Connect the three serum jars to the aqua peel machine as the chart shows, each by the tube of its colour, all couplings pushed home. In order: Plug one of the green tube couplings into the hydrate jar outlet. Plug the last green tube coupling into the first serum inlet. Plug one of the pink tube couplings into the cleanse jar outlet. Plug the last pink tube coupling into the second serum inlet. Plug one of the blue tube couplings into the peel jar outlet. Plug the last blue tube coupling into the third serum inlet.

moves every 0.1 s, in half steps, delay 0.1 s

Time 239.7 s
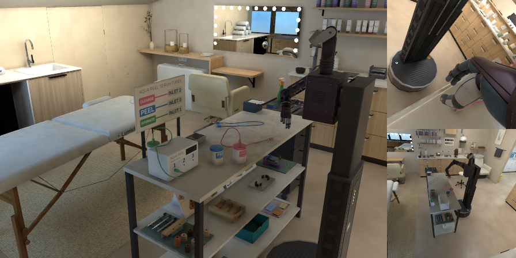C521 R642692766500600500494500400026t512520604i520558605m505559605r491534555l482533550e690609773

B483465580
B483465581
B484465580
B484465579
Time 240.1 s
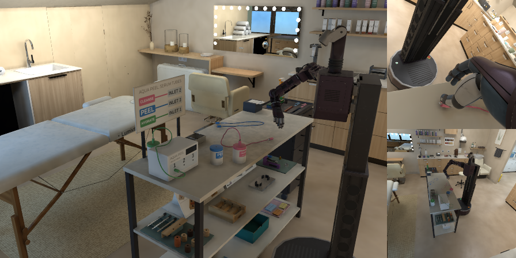C521 R630692766500600500518500402026t512520604i520558605m505559605r491534555l482533550e675609785

B484467574
B485469569
B487472563
B488476556
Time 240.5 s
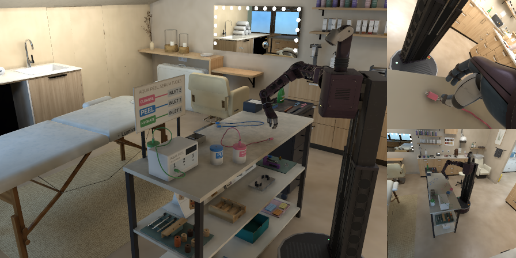C521 R620692764500600500538500407026t512520604i520558605m505559605r491534555l482533550e660609791

B489479549
B491483539
B494487530
B496492519
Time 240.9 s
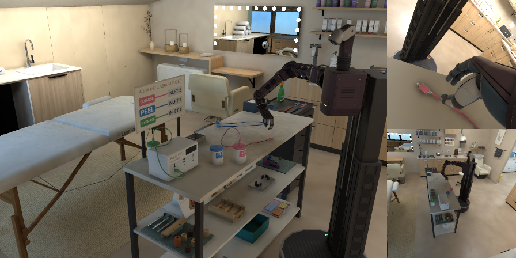C521 R614692762500600500549500413026t512520604i520558605m505559605r491534555l482533550e650609794

B498497509
hold
R501498496
hold
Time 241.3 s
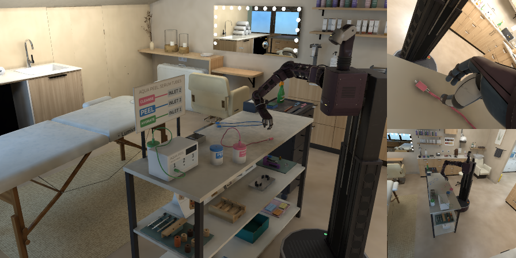C521 R613692761500600500550500414026t512520604i520558605m505559605r491534555l482533550e649609794

hold
R508516502500502500500
R516534501500504500500e508520502
R524556503500506500500e512534503
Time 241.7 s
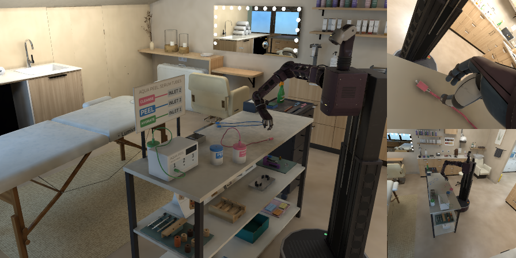C521 R614695761500600500549500413026t512520604i520558605m505559605r491534555l482533550e649610794

R530568504500506500500
R525568505500506500500
R516558501
R506540499
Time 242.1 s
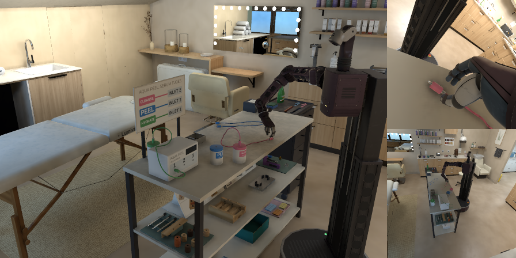C521 R618708762500600499546499411026t512520604i520558605m505559605r491534555l482533550e649617793

R502526498
R500512498
hold
hold
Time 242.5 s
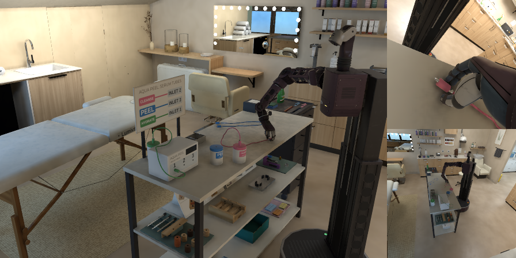C521 R619712762500600500546499411026t512520604i520558605m505559605r491534555l482533550e647619792

hold
hold
hold
R502496498
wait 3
